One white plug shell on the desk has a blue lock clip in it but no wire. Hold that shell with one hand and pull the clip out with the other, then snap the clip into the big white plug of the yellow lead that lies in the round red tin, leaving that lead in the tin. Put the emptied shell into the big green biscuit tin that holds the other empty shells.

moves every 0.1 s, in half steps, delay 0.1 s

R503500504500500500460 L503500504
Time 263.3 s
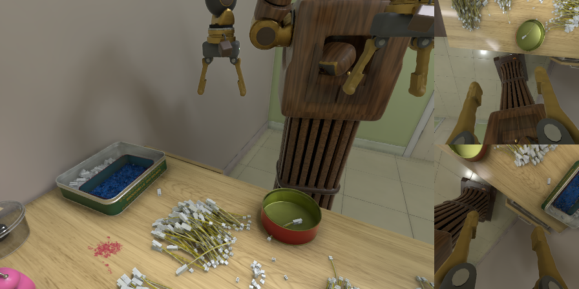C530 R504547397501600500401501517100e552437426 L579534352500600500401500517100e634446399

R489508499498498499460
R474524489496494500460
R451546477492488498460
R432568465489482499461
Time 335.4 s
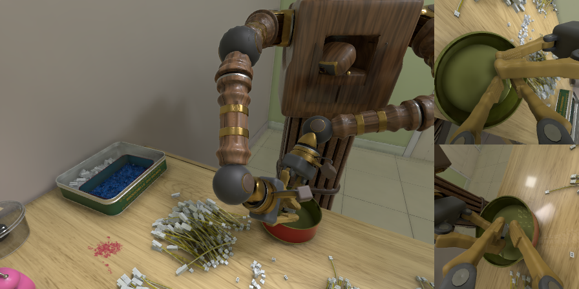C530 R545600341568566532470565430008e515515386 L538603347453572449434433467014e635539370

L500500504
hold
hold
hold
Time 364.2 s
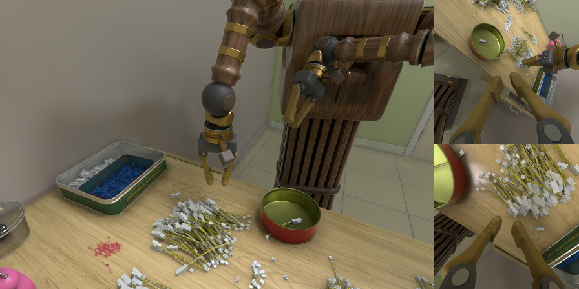C530 R497593361497600498402498518020e525471393 L549562381454573450432435467014e632511366

R410516530497594501500e472556479
R408520531496594500500e471562478
R408524529496594500500
R410528530496592500500
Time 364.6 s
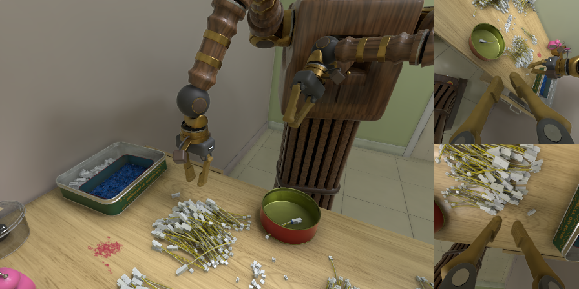C530 R483596365497600498423499564020e519476392 L549562381454573450432435467014e632511366

R418534528496586500500
R428538526497574501500
R444542521497558501500
R460540516497540501500
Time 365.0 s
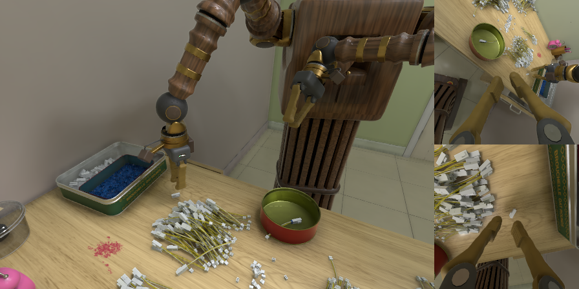C530 R471602368497600498456500590020e513484391 L549562381454573450432435467014e632511366

R476530512497524501500
hold
hold
hold
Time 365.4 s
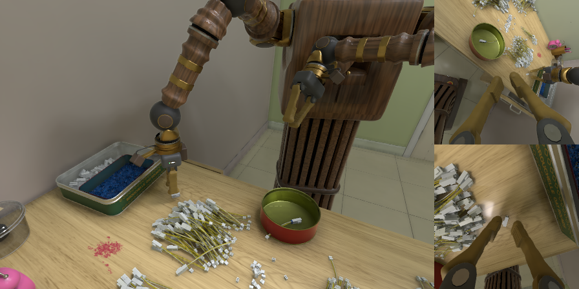C530 R468606369496600498466501594020e511488391 L549562381454573450432435467014e632511366

hold
R499506502
R499514502502500501500
R497524501
R497530501
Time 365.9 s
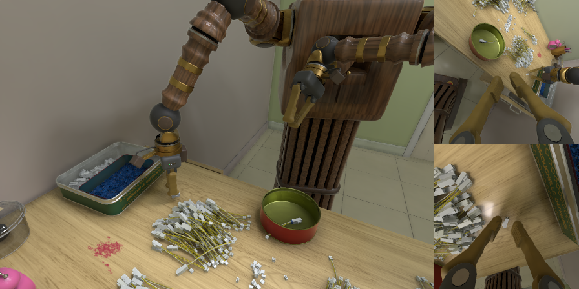C530 R468608369496600499466500594020e511490390 L549562381454573450432435467014e632511366

R497530501
R498526504
R500520504
R500514504
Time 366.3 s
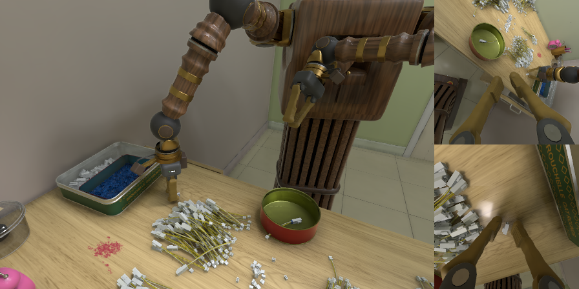C530 R468613369496600499466500594020e510494389 L549562381454573450432435467014e632511366

hold
hold
hold
R500502504499500502490
hold
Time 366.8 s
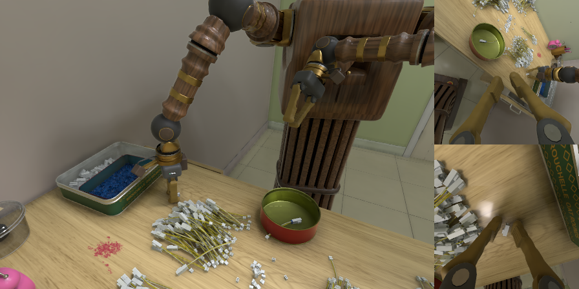C530 R468613369496600499466500594020e510495389 L549562381454573450432435467014e632511366

hold
R499502506500500500497
hold
hold
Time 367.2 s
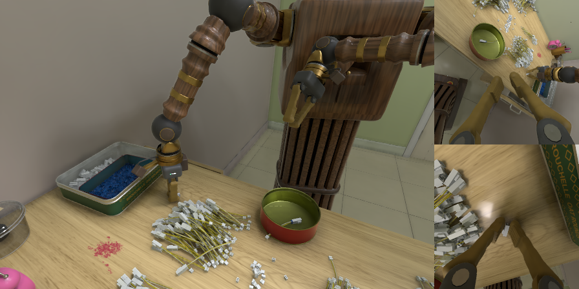C530 R468614369496600499466500594009e510495389 L549562381454573450432435467014e632511366

hold
hold
hold
hold
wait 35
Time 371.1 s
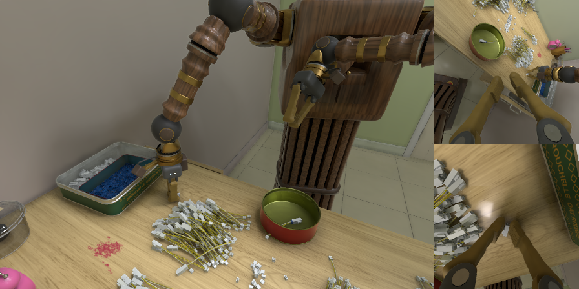C530 R468614369496600499466500594008e510495389 L549562381454573450432435467014e632511366

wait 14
R493476510499502502500
R483452516501506503500
R459422533502516505500
R433410551504526506500e510476503
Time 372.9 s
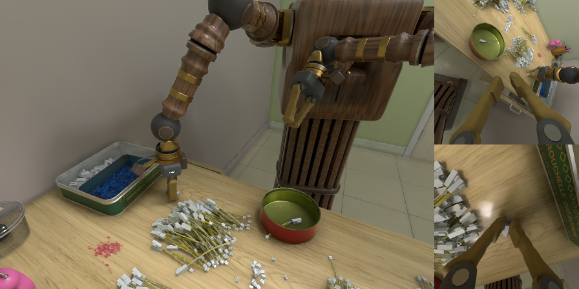C530 R466610370495600499468499595008e510490390 L548562381454573450432435467014e632511366

R405412571503538508500e494484508
R386422583503546511500
R372438592503550513500
R365452597502552514500
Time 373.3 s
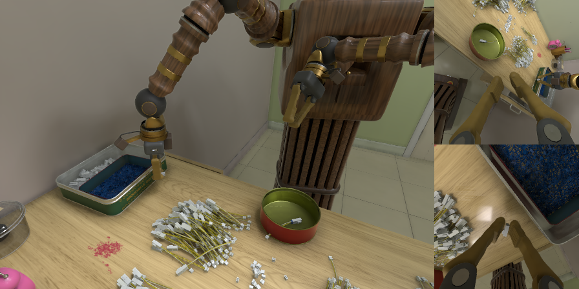C530 R452597380491600502487497599008e506485394 L549562381454573450432435467014e632511366

R361466600501554516500
R358480602501556516500
R358494602500556518500e440580521
R363510601500554518500
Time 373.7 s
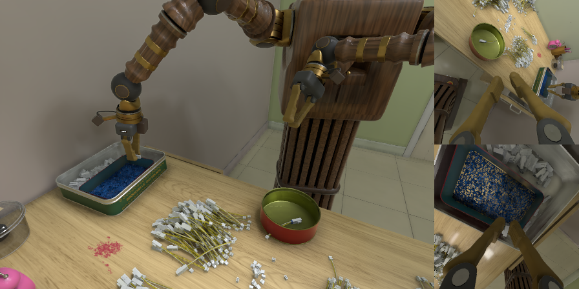C530 R431592394485599506516496599008e496489399 L549562381454573450432435467014e632511366

R377528590500546518500
R398542576499538515500
R429550556498528513500
R458550534
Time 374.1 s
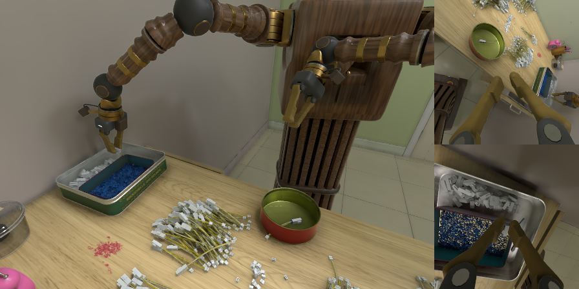C530 R412597408479597511540498591008e486502405 L549562381454573450432435467014e632511366

R481538519
R493520510
R499506506499502502500
hold
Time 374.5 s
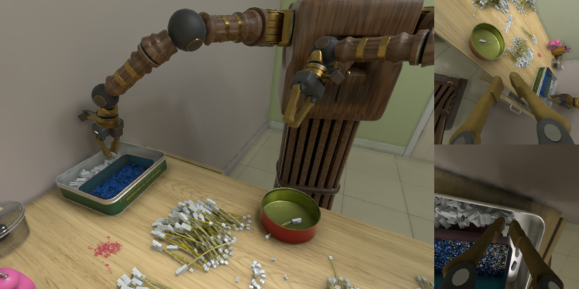C530 R408603411477597512545500589008e484507407 L549562381454573450432435467014e632511366

hold
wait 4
R502496501
hold
hold
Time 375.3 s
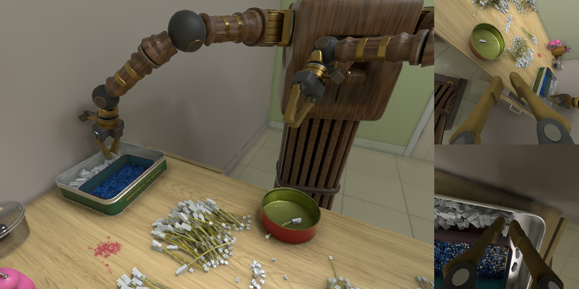C530 R408603410477597512546500589008e484507407 L549562381454573450432435467014e632511366

hold
hold
R503502504
R503506504
R501512503
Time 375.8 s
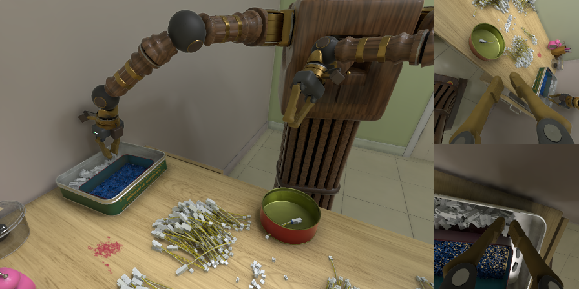C530 R408603410477597512546500589008e484507407 L549562381454573450432435467014e632511366

R500512504
R502512505
R502512505
R503512504
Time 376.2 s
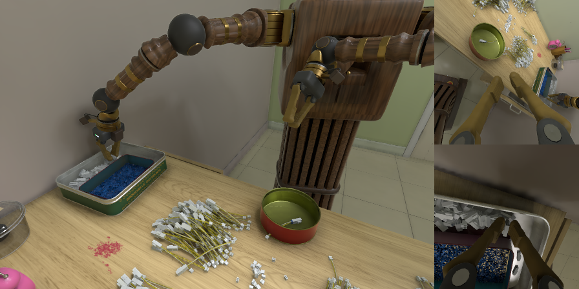C530 R408606410477597512546500589008e483509407 L549562381454573450432435467014e632511366

R501512503
R503512504
R502512505
R503512504
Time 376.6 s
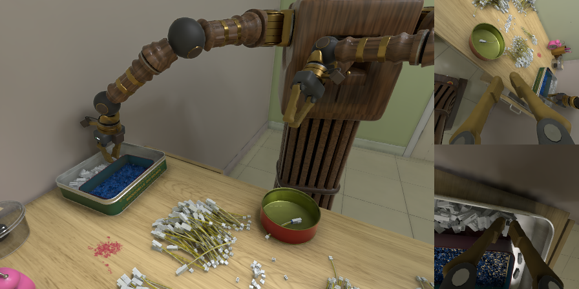C530 R408608410477597512546500589008e483511407 L549562381454573450432435467014e632511366

R503498504 L501498503
hold
hold
hold
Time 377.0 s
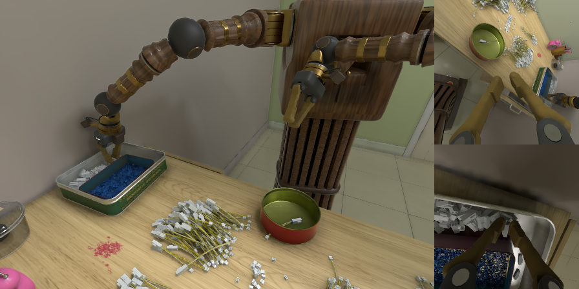C530 R408608410477597512546500589008e483511407 L549562381454573450432435467014e632511366

hold
hold
R502498505500500500512
hold
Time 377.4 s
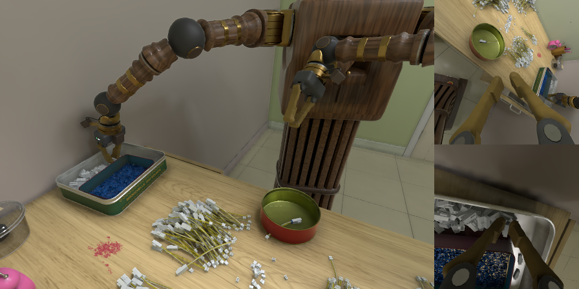C530 R408608410477597512546500589012e483511407 L549562381454573450432435467014e632511366

R500498504
hold
hold
hold
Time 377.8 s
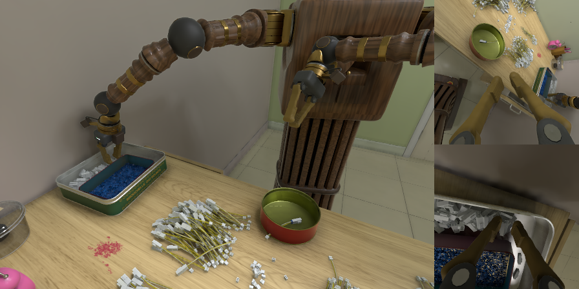C530 R408608410477597512546500589020e483511408 L549562381454573450432435467014e632511366

R503480504
R503458504
R505428503
R511406505
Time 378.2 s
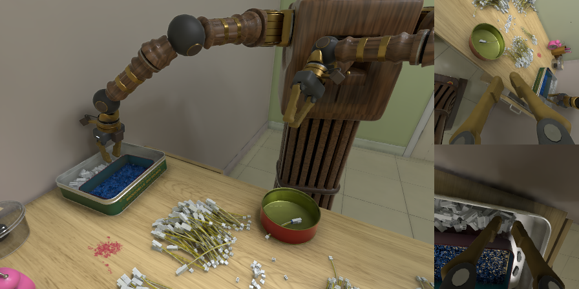C530 R408603410477597512546500589020e484507407 L549562381454573450432435467014e632511366

R520390506
R528386507
R538394508e549432471
R544408511
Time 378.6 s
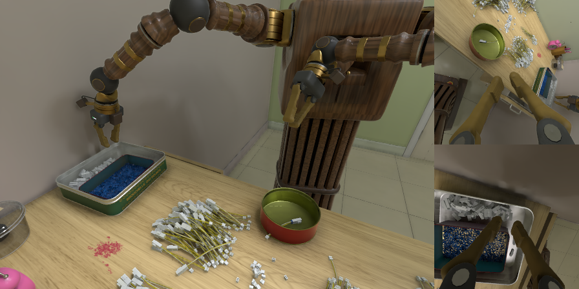C530 R412587411477597512546500589020e488492405 L549562381454573450432435467014e632511366

R544432511
R540454509500500500500
R528474507
R515486506
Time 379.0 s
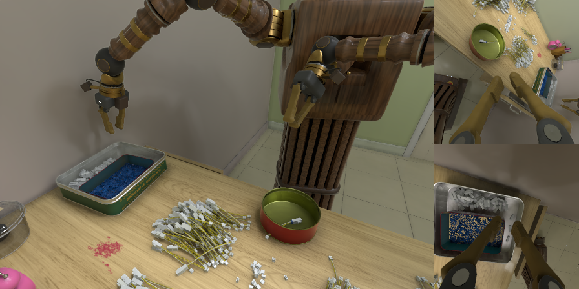C530 R418578411477597512545500589020e494483403 L549562381454573450432435467014e632511366

hold
hold
R503498504
hold
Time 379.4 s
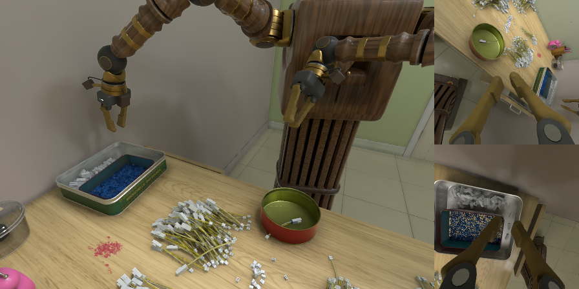C530 R418577412477597512545500589020e494482403 L549562381454573450432435467014e632511366

hold
hold
hold
hold
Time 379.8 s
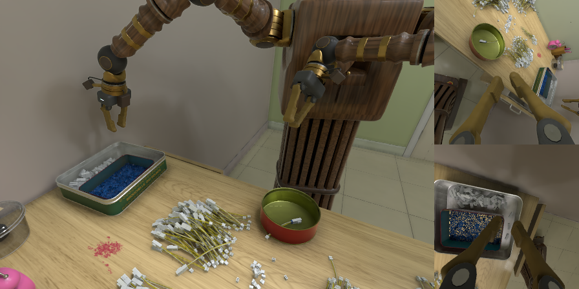C530 R419577412477597512545500589020e495482403 L549562381454573450432435467014e632511366

hold
hold
hold
hold
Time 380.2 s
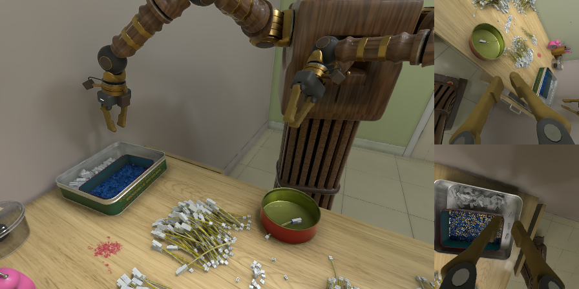C530 R419577412477597512545500589020e495482403 L549562381454573450432435467014e632511366

done
